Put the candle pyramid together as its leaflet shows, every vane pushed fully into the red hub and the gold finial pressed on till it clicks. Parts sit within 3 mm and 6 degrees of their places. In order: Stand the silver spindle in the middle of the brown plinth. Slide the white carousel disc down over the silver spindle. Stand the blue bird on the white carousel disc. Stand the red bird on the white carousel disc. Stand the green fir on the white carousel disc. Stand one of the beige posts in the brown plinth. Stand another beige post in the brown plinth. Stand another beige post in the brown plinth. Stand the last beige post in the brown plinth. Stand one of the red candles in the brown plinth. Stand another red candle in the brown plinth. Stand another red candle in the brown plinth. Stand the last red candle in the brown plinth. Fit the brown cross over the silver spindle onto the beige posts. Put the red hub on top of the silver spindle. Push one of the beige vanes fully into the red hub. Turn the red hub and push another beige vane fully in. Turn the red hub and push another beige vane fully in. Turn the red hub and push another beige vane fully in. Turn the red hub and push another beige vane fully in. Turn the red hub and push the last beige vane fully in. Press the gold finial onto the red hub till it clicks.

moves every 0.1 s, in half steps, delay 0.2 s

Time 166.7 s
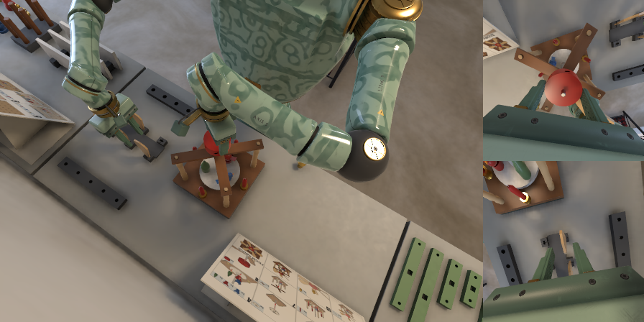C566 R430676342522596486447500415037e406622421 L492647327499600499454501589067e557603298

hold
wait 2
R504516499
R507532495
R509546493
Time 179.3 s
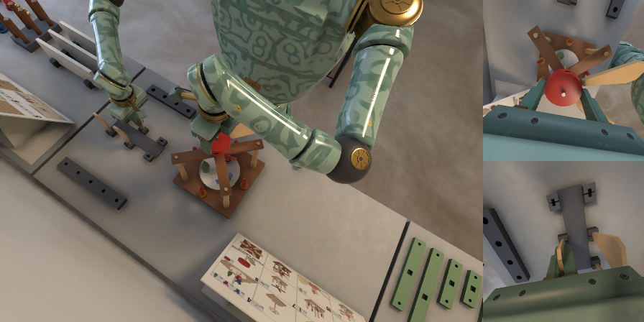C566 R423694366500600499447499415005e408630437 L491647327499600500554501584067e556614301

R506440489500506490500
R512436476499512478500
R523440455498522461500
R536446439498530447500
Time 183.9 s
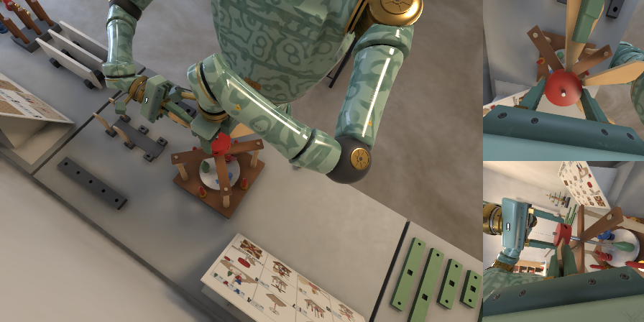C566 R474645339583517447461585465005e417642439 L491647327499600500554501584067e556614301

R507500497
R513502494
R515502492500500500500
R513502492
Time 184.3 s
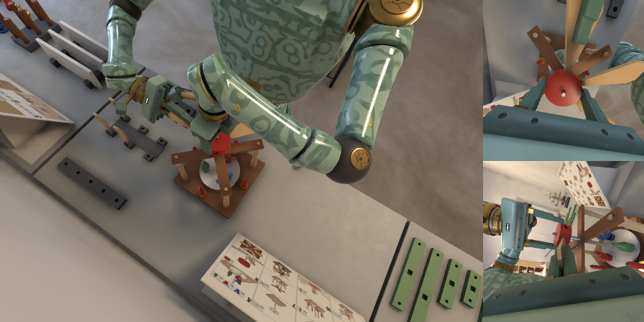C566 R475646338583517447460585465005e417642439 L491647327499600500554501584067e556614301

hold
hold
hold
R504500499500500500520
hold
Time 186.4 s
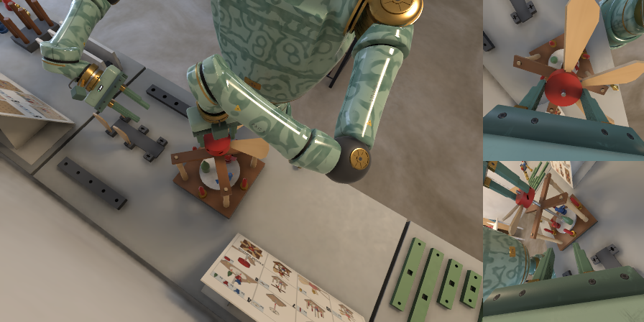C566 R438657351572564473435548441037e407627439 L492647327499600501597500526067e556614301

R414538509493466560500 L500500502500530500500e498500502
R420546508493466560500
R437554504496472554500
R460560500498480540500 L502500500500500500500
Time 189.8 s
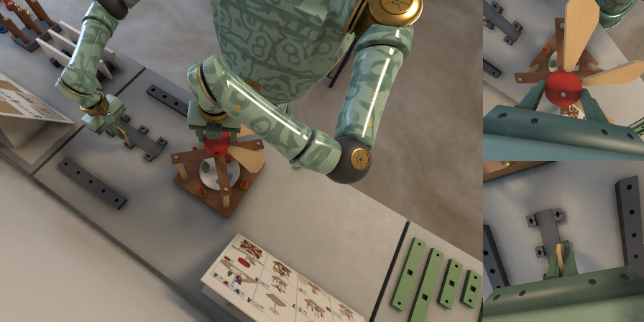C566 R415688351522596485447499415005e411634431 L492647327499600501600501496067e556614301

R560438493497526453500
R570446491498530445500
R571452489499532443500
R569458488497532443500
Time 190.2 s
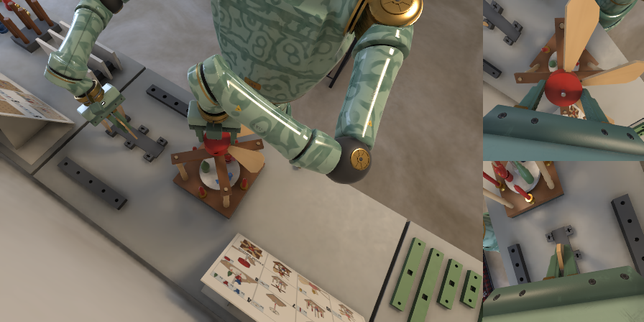C566 R425675349542588479436512424005e408630433 L492647327499600501600501496067e556615301

R566458490497532443500
R566456490497532443500
R564452490497534445500
R560450489497532445500
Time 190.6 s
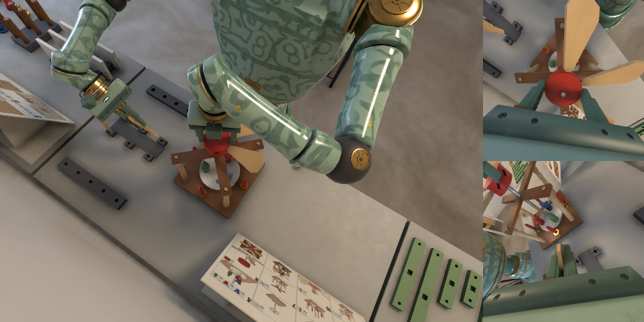C566 R439665347567565465431539440005e409632438 L492647327499600501600501496067e556615301

R556450491498530447500
R550456492497528453500
R544464491496524459500
R545466487497526455500
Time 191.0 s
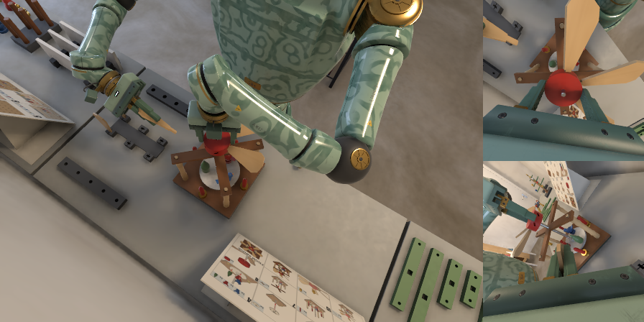C566 R452655345577536448439565454005e413637445 L492647327499600501600501496067e556615301

R551466482498528451500
R556478476498524461500
R553488474498516473500
R535496481498508486500 L500500500
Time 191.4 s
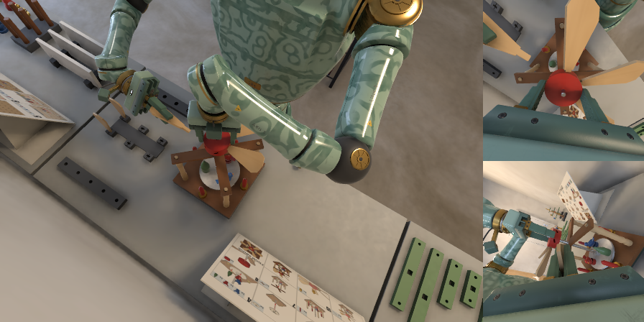C566 R460648342575513435453580462005e420644451 L492647327499600501600501496067e556614301

R515500492
R504502499
hold
hold
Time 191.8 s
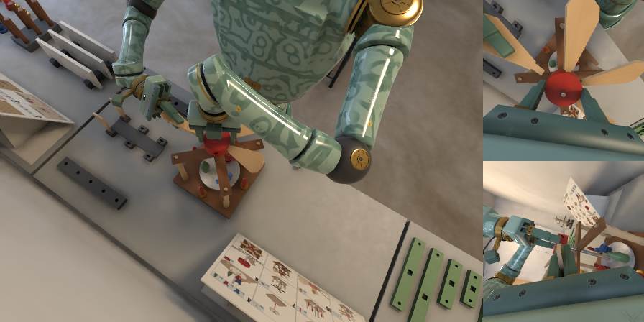C566 R468647338570503429461585464005e425650450 L492647327499600501600501496067e556614301

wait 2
R506490503500498498500
R511482506499498496500
R514484502497498495500
R512490498497498495500
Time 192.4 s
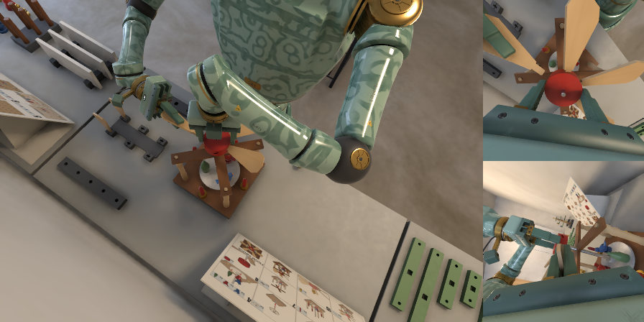C566 R468646339571502429462585464005e425650450 L492647327499600501600501496067e556614301

R511496496
R509500495
R509500497
R506502499
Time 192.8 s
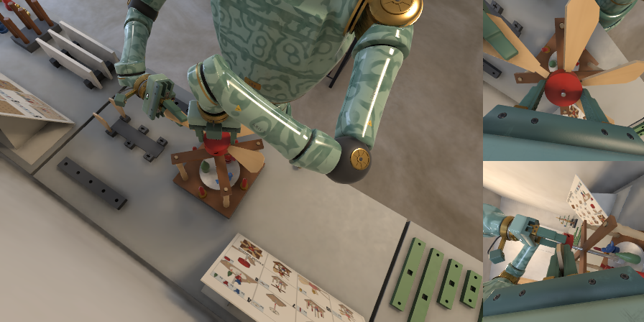C566 R471644338572499430465586463005e426651449 L492647327499600501600501496067e556614301

hold
R502506498
R502506498
R502506500
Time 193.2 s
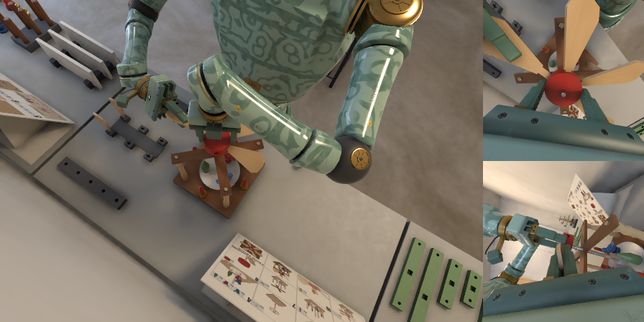C566 R472645338572499430465586462005e427651449 L492647327499600501600501496067e556614301

R502504500504500503500
R502502500505502505500
R504498499505504509500
R506496499505504509500
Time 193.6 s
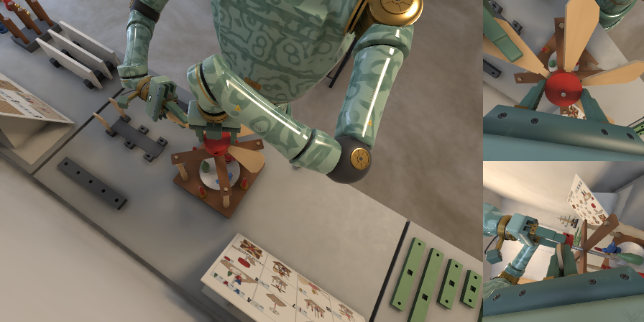C566 R472645338572498430465586462005e427652448 L492647327500600501600500496067e556614301

R504498499503502507500
hold
hold
R507502497
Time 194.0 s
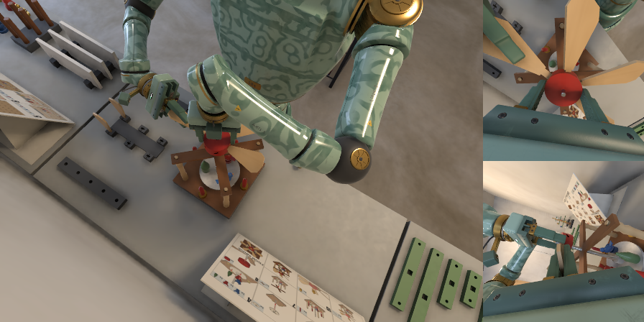C566 R473644338570504429460585465005e424649448 L492647327499600501600501496067e556614301

R511502492
R514502490
R513502492
hold
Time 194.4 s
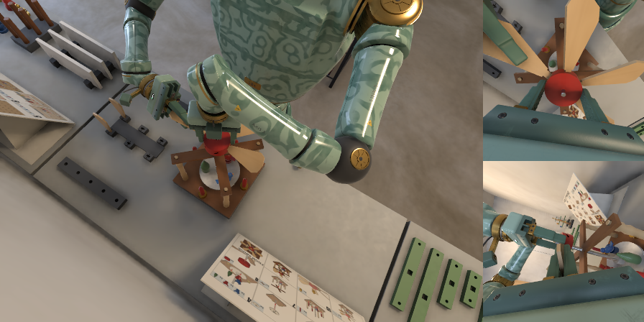C566 R474645337570504429460585465005e425650447 L492647327499600501600501496067e556614301

hold
hold
R502502500500500500520
hold
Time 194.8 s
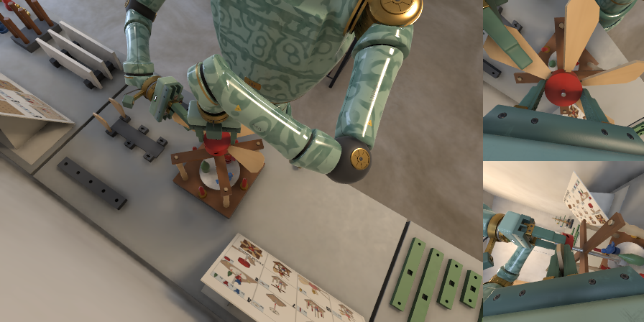C566 R476645336570504429460585465005e425650446 L492647327499600501600501496067e556614301

hold
R500498500
R493498507
R481498519
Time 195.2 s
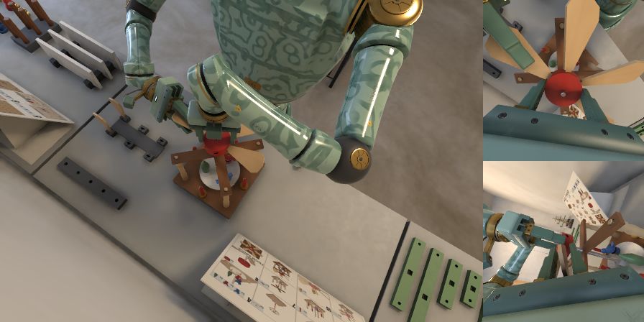C566 R476645336570504429460585465025e425650446 L492647327499600501600501496067e556614301

R466496535
R450494551
R440500559501496504500 L500500500500508500500
R440512561502490514500 L500500500500524500500
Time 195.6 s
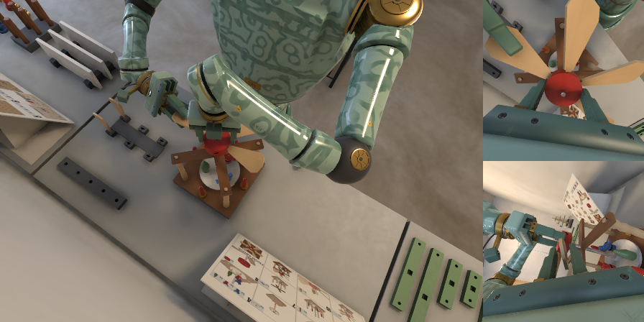C566 R470645341570504429460585466025e424649451 L492647327499600501600501496067e556614301

R441526554504482529500 L500500500500542500500e498498500
R447538542506474541500 L502500500498558500500e500492498
R444540534508468550512 L502500500498566500500e500496500
R440536533510466554500 L500500500500568500500e500500500
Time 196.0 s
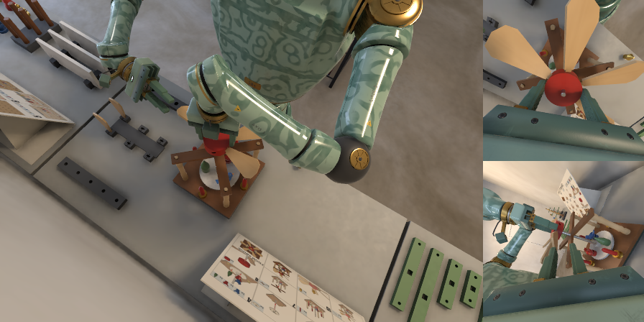C566 R459648352574513434453581464025e420640461 L492647327499600501598501479067e556615301

R434530534509466556500 L500500500502568500500
R432526536509466556500 L502500502500568500500e500500500
R430522536511466556500 L502500502500560502500
R430520536512466554500 L502500500500546500500
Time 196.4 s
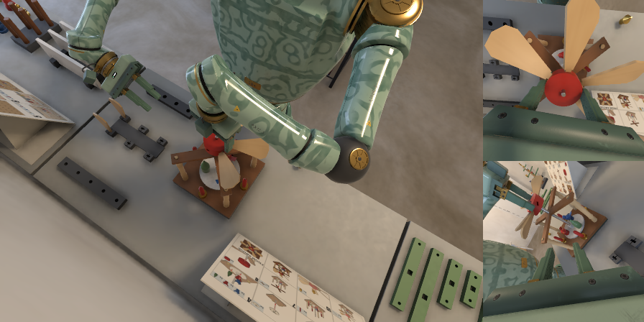C566 R445656360574550456433558453037e411629458 L492647327500600501571501429067e556615301

R428518535510466554500 L500500500500530500500
R426518535509466556500
R426520535511466556500
R426524535511466556500 L502500500500500500500
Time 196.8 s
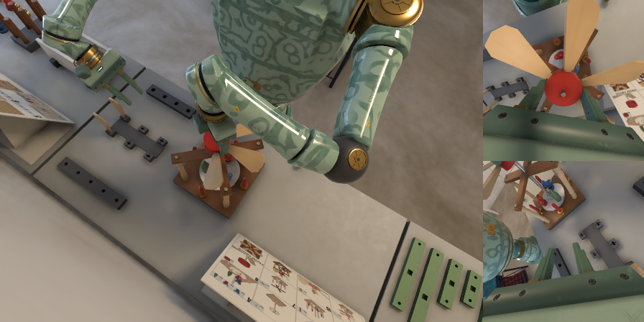C566 R429661368556579477428533439037e406622453 L492647327500600501546501411067e555615302

R428530531509466556500
R431536528509466556500
R442544523508470550500
R457550518506478537500
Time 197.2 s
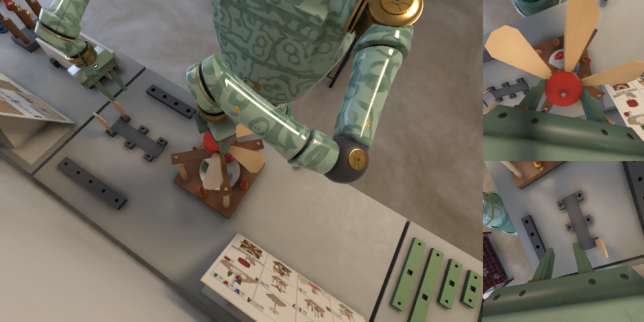C566 R414667375523597493436510424037e404618451 L492647327500600501546501411067e555616302

R476544510504486523500
R489526504
R498510500
R502502500500500502500
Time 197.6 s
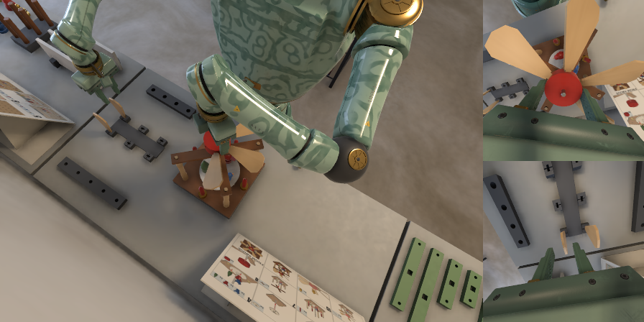C566 R406676378501600499447500415037e405621451 L492647327500600501546501411067e555616302

R502500500
hold
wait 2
R500516500e506516499
R500534500
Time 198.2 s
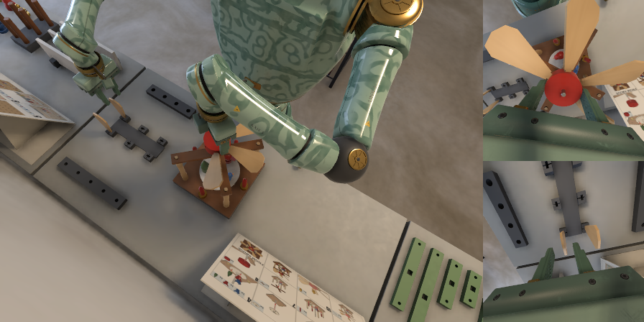C566 R405677378500600499447499415037e406622451 L492647327500600501546501411067e555616302

R500546500
R500552502
R502550500
R500544500
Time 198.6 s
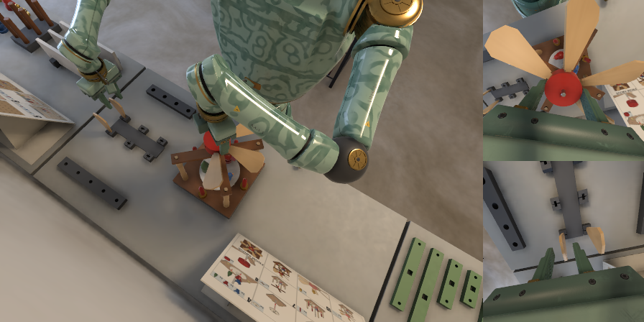C566 R405682378500600499447499415037e407626451 L492647327500600501546501411067e555616302

R500534500
R500522500
R500510502
hold
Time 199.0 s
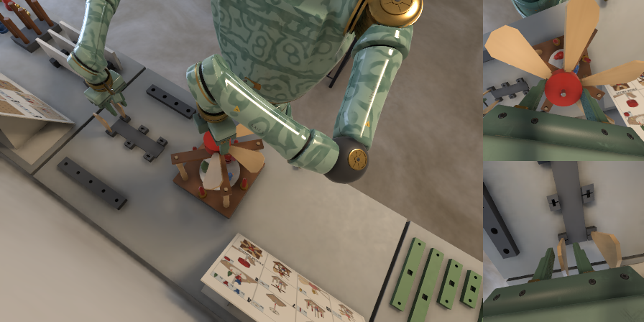C566 R405693377500600499447499415037e410630450 L492647327500600501546501411067e555616302

R502500500
R502500500502500500464
hold
R500498500
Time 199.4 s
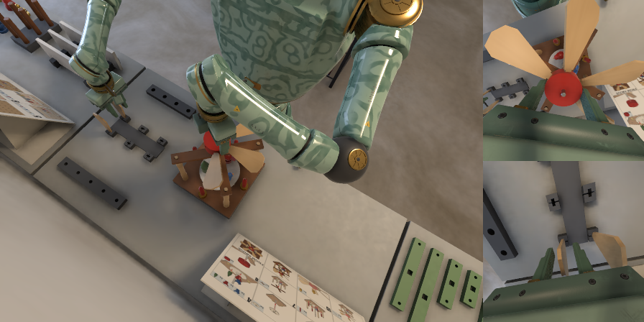C566 R405694378500600499447499415037e410631450 L492647327500600501546501411067e555616302

hold
hold
hold
R500478500
R502458498
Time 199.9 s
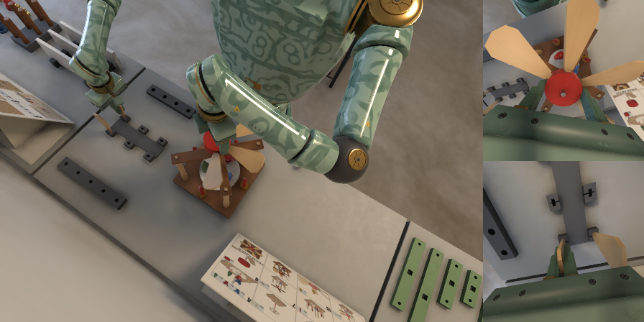C566 R405694378500600500447500415005e410631450 L492647327500600501546501411067e555616302

R511444496499504492500
R526438490499510482500
R550438477498520463500
R572444467498530449500
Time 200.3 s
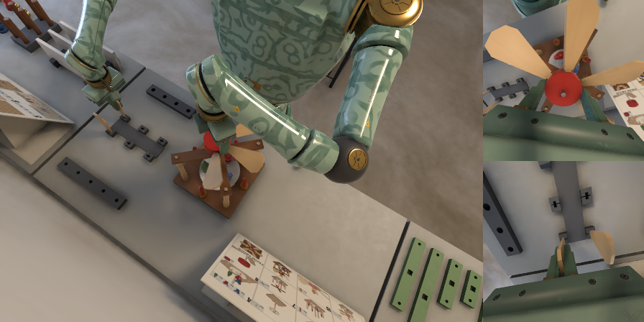C566 R406687377502600499446500416005e408627450 L492647327500600501546501411067e555616302

R585452459497534441500
R590456455497534439500
R590460453497536439500
R590462453497536441500
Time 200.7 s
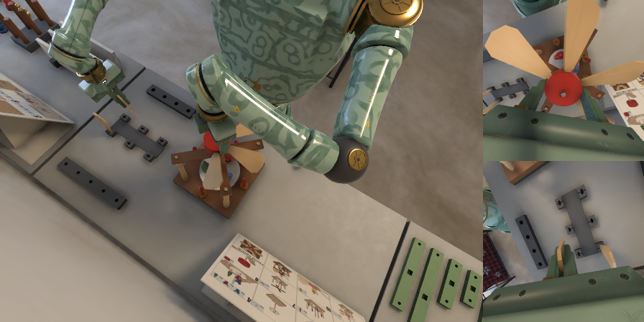C566 R420675371533594494434519428005e406625447 L492647327500600501546501411067e555616302

R590462453497536441500e518536499
R589458451497536441500
R584454452495536439500
R580446454495536441500
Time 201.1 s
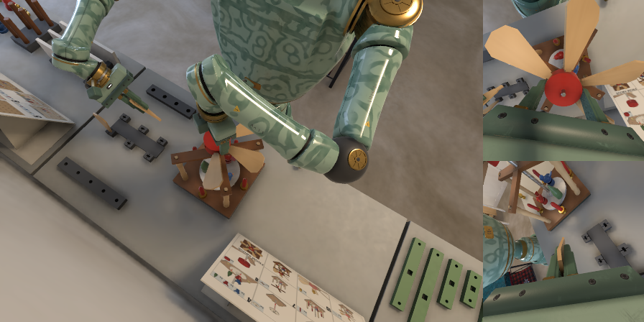C566 R439667361567572480432548445005e408630445 L492647327500600501546501411067e555616302

R574438455497536441500
R570434456497534443500
R563448459497528455500
R556468464497518469500
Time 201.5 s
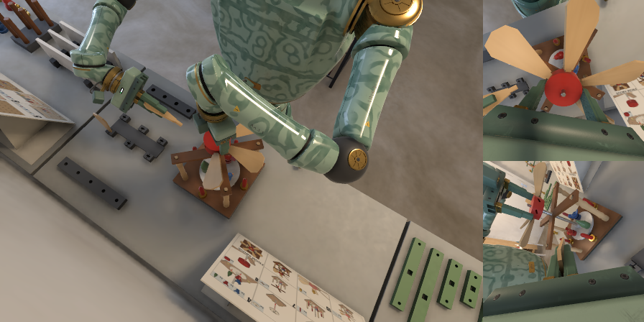C566 R456655351583538459446574460005e414638446 L492647327500600501546501411067e555616302

R536486477499510484500
R516496488
hold
hold
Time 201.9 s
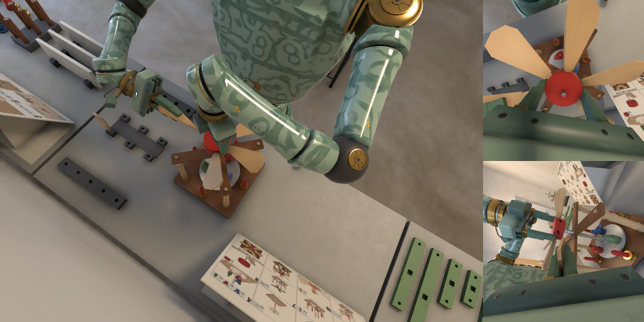C566 R467648344583517447460585465005e420645446 L492647327500600501546501411067e555616302

hold
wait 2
R511492492498496498500
R521484483495494495500
R521484479
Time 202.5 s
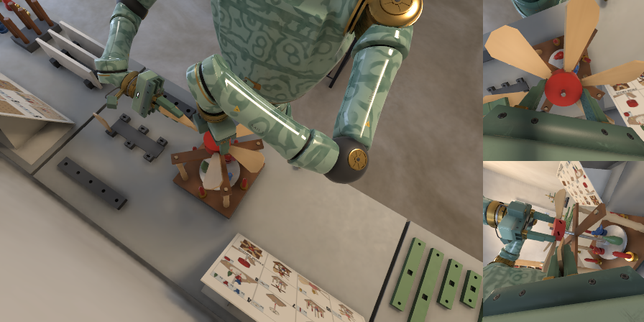C566 R467648344583517447460585465005e420645445 L492647327500600501546501411067e555616302

R519490485498498498500
R516496490498498498500 L500500502
R511500494
R507502495
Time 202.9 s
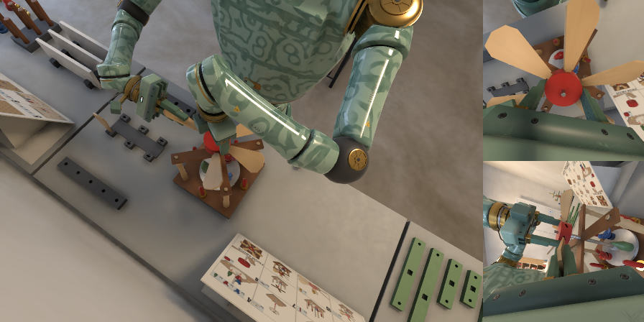C566 R472645340585513449464585462005e421647440 L492647327500600501546501411067e555616302

R504502499
R504504499
R504504501
R504506501
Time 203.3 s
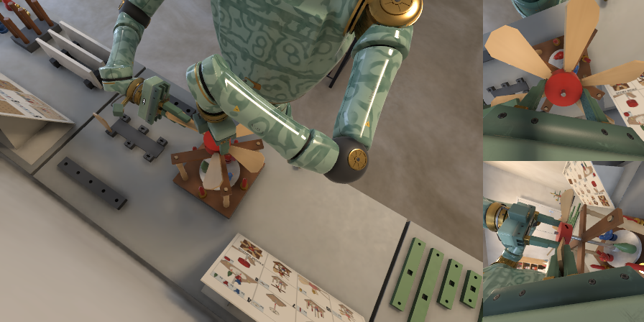C566 R473645339585513449464585461005e422648439 L492647327501600501546500411067e555616302

R504508501
R504504499502500502500
R504500499503502507500
R506496499505504509500
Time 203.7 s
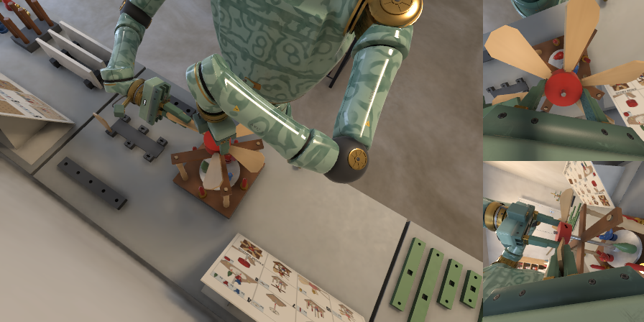C566 R473646339585512449465585461005e423649439 L492647327501600500546500411067e555615302

R508494499503504507500
R506496499501502504500
hold
hold
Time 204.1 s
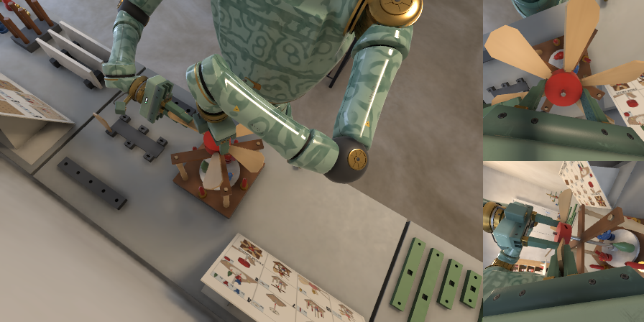C566 R474645339584517448461584464005e421647439 L492647327500600501546500411067e555616302

R507500497
R511500494
R513502492
R513502492
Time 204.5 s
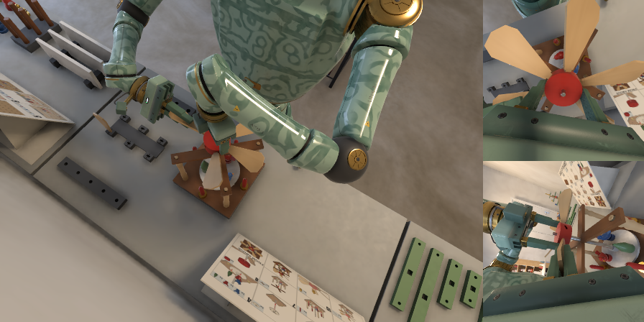C566 R475645338583517448460584464005e421647439 L492647327500600501546501411067e555616302

hold
hold
hold
R504498501500500500520
hold
